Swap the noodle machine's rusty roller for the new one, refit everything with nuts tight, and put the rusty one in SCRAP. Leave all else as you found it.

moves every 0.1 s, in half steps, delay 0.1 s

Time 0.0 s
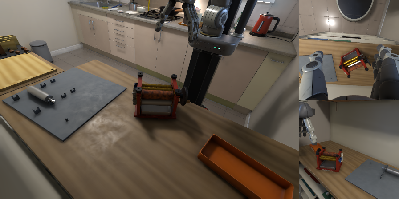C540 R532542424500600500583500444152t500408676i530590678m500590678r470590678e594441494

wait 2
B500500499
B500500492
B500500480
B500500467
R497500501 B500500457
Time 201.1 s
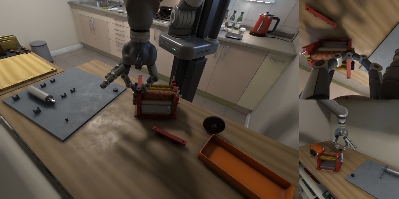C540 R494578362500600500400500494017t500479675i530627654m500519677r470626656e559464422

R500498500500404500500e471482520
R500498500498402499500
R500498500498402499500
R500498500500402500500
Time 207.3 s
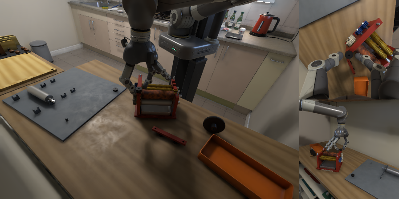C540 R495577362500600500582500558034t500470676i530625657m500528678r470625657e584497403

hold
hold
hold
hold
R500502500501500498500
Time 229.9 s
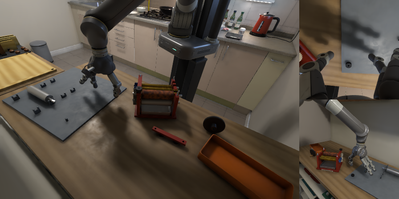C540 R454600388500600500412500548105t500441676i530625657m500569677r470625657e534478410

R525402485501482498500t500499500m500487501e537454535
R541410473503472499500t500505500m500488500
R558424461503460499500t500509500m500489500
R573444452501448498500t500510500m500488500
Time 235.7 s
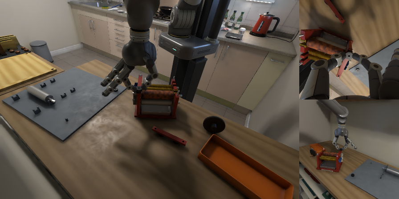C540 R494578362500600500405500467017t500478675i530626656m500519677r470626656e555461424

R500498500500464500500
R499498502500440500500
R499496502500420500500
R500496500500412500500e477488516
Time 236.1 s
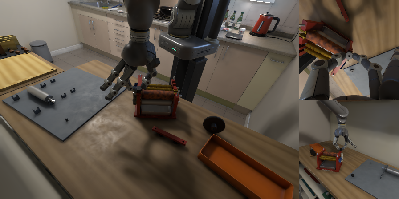C540 R494577362500600500418500443017t500478675i530626656m500519677r470626656e552460426

R500498500498414499500
R500498500500432500500
R499498502500456500500
R500498500500478500500
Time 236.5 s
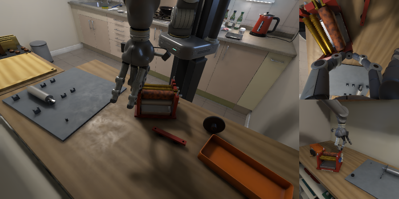C540 R494577362500600500466500406017t500478675i530626656m500519677r470626656e547458429

hold
R500500500
hold
R500498500
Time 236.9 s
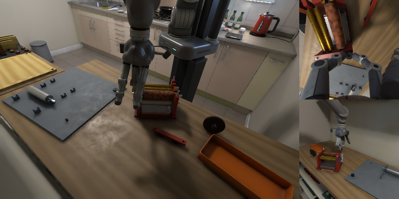C540 R494577362500600500476500403017t500478675i530626656m500519677r470626656e546457430

R500486500
R497476503500504500500
R480474515500528500500
R459478527500554500500
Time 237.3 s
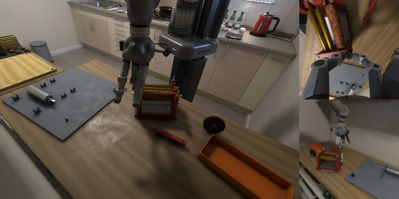C540 R494574362500600500475500403017t500478675i530626656m500519677r470626656e546456431

R439484538500576500500e500502496
R427490548501594498500e499508488
R425496549500600500500e494512484
R422502550500600500500e490518478
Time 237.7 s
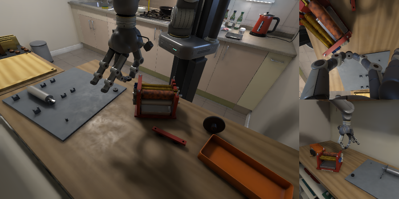C540 R482570370500600500427500432017t500478675i530626656m500519677r470626656e546457430

R422514550500600500500e486526467
R425528549502598501500e483534459
R432550543502588501500e479544451
R441572537499574502500
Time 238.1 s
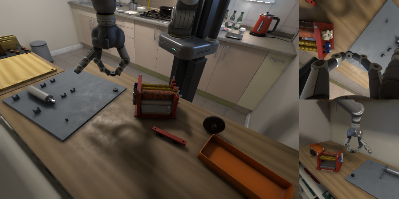C540 R464573382501600500400501504017t500478675i530626656m500519677r470626656e543462423

R457590526499554502500
R475598517499534502500
R490596508499516502500
R498586504
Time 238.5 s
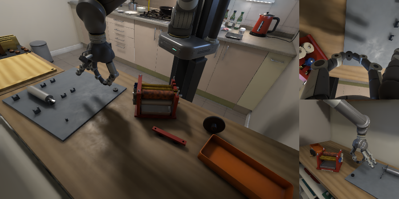C540 R454592388501600500411501546017t500478675i530626656m500519677r470626656e536474412

R502564501499500502500
R503544499e497526483
R500530500
R500522500
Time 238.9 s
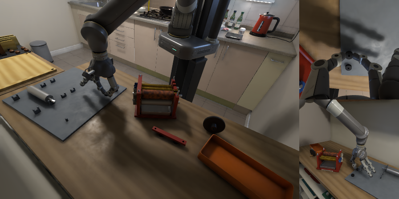C540 R454607388501600500413500549017t500478675i530626656m500519677r470626656e533482407

R500510500
hold
hold
hold
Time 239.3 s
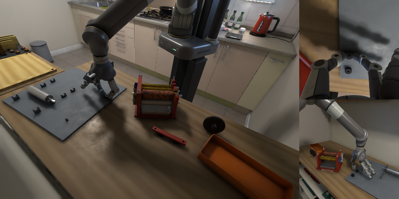C540 R454610388500600500413500548017t500478675i530626656m500519677r470626656e532483406

Rt500521491m500468484r500501499
Rt500507498m500488496
Rt500499500m500501500r500501500
Rt500498500m500502500
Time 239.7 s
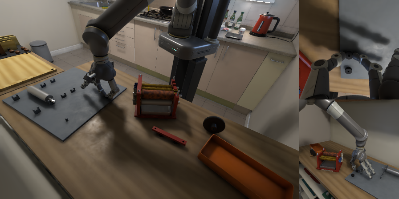C540 R454610388500600500412500548019t500478675i530626656m500520678r470626656e532483406

Rt500497500m500502500
Rt500496500m500503500r500499501
Rt500493500i500499500m500506500r500499501
Ri500499501r500500501
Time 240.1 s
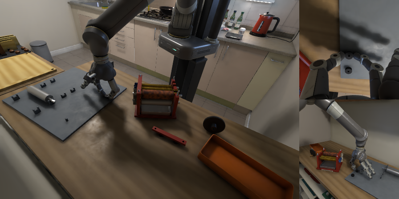C540 R454610388500600500412500548026t500474675i530626656m500523678r470625656e532483406

Rt500497500
hold
R500498500
R500484500
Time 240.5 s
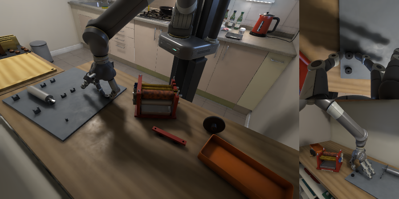C540 R454610388500600500412500548034t500470675i530625656m500528678r470625656e532483406

R500468500
R500452500
R499444502
R500450500
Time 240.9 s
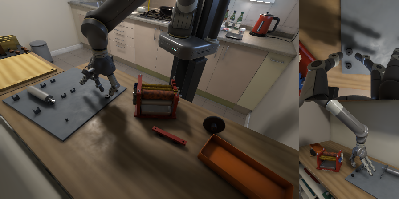C540 R454602388500600500413500548034t500470675i530625657m500528678r470625656e534480409

R500462500
R500480500
R500494500
hold
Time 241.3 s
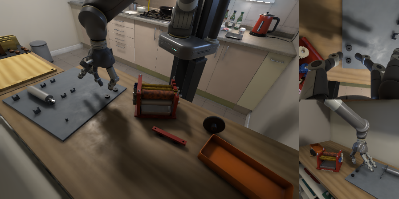C540 R454595388500600500412500548034t500470675i530625657m500528678r470625656e536475412

hold
Rt500496500m500504500
Rt500487500m500513500
Rt500479500m500521500
Rt500474500m500526500
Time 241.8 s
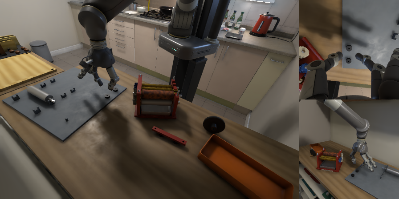C540 R454595388500600500412500548042t500466675i530625657m500532678r470625656e536476412

Rt500472500m500527500
Rt500474500m500527500
Rt500471500m500527500
Rt500471500m500526500
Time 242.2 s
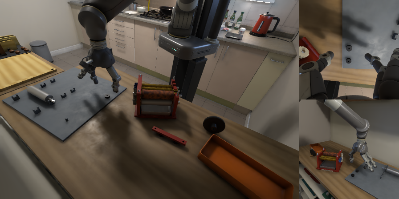C540 R454595388500600500412500548104t500437676i530625657m500564679r470625656e536476412

Rt500477499m500518499
Rt500488499
R500498500t500505501m500495500
R500484500t500511500m500488500
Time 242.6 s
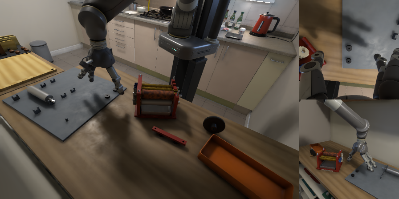C540 R454595388500600500412500548152t500408676i530625657m500590678r470625656e536476412

R502466501t500511500m500488500
R507444499500496500500t500509499m500489500
R515428496500494500500t500507499m500489500e527468523
R533422491502488501500t500506499m500489500
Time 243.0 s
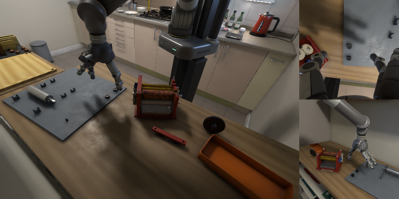C540 R455588388500600500412500547132t500421677i530625657m500576678r470625656e538472415

R552426487502482501500t500506499m500489499
R570442482502476501500t500507500m500489500
R585464478502470501500t500508500m500488500
R594484473501468503500t500508500m500487500
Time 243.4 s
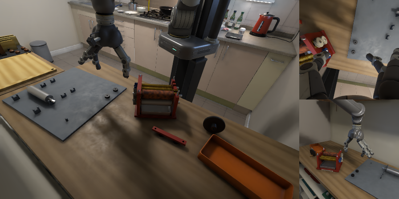C540 R466572385499600500406499535111t500428676i530625657m500562678r470625656e548462423

R596498474501468503500t500509500m500488500
R588506477502470501500t500509500m500488500
R575510480502472501500t500509500m500488500
R556514484502480501500t500509500m500488500e525498507
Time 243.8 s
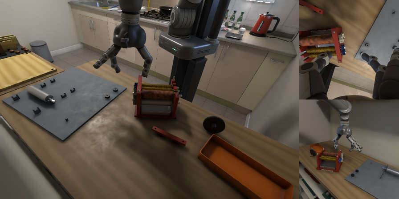C540 R486571379496600500401496512087t500437676i530625657m500548678r470625656e559456432

R535516492501488498500t500510500m500488500e517504497
R515512496t500510500m500488500e504502495
Rt500511500m500489500e498500499
R499500502500500500500t500511500m500495500
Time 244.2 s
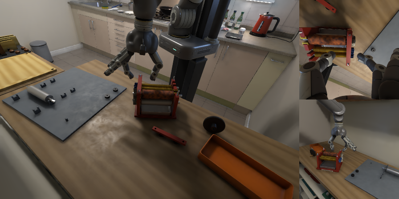C540 R495574377496600500400496501063t500447676i530625657m500534678r470625656e563456433

Rt500512500m500496500
Rt500512500
Rt500512500
Rt500505500
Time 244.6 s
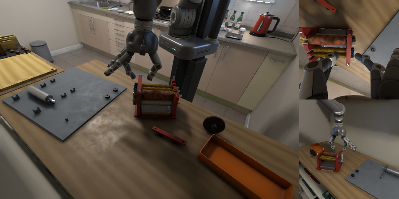C540 R495574377496600500400496501044t500460676i530625657m500527678r470625656e563456433

Rt500507498i500498502m500488497r500497503
Rt500504500i500499500m500499500r500499500
Rt500507498i500499501m500492498r500498501
R500502500t500502500i500501499m500506501r500501499
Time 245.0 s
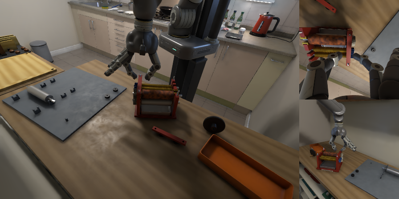C540 R495574377496600500400496501029t500468675i530624658m500520677r470624658e563456433

R500512500t500502500i500504496r500503497
R498524499i500503497r500503497
R498530499i500503497r500505496
R500528500r500503497
